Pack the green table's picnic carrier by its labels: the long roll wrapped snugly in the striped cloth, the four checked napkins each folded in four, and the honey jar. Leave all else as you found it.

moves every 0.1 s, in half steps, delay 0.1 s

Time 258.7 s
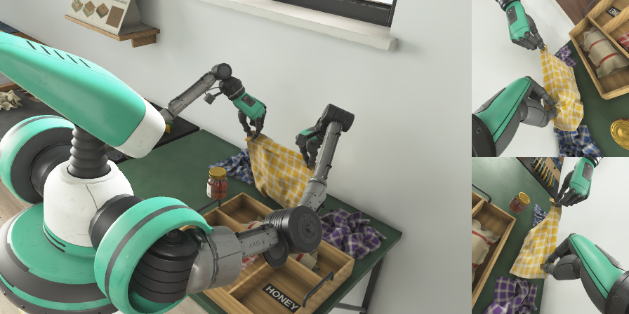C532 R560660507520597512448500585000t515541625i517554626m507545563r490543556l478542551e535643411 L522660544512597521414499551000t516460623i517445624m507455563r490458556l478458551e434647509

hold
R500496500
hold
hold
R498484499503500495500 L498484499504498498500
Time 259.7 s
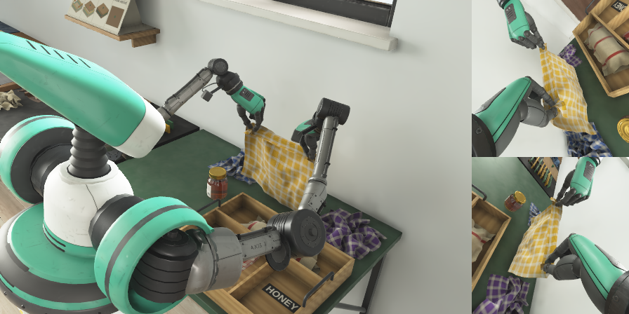C532 R559653506529594518449500586000t515541625i517554626m507545563r490543556l478542551e537644408 L521652544517594529413500550000t516460623i517445624m507455563r490458556l478458551e432648510

R486444488511504481500 L489442485520496489500
R485446487511502481500 L487444484520498489500
R483446486510502482500 L485446483520498489500
R480446484508502484500 L484446482517498490500
R477450480507502486500 L480448476513498492500
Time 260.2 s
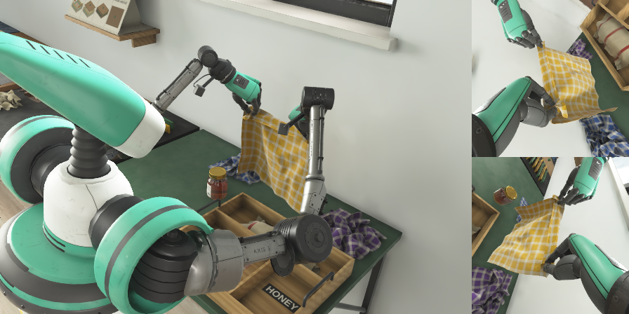C532 R556638504545585526451500587000t515541625i517554626m507545563r490543556l478542551e540643404 L519637541525585546412500548000t516460623i517445624m507455563r490458556l478458551e427649511

R474454475506502487500 L475452473512498493500
R471458471508502488500 L473458469512498493500
R470460470507502490500 L471460468511498495500
R468462469504502491500 L468464469509498497500
R468464466504502491500 L466464467509498497500
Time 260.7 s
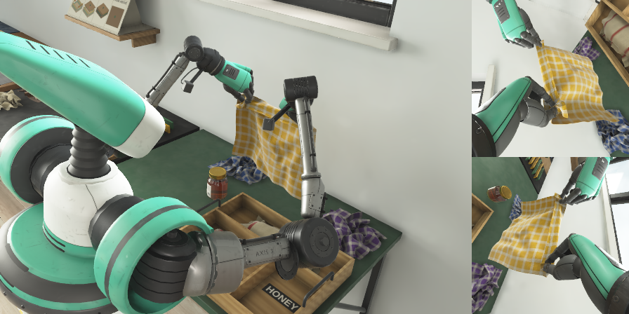C532 R550626497555577531452499588000t515541625i517554626m507545563r490543556l478542551e542642401 L512625534530577556411501546000t516460623i517445624m507455563r490458556l478458551e424649513

R468466466504502491500 L466466467511498495500
R466470467504502491500 L466468467509498497500
R473474472503502492500 L473474472507500497500
R480482479503502495500 L479482481504500498500
R490490490 L490490490
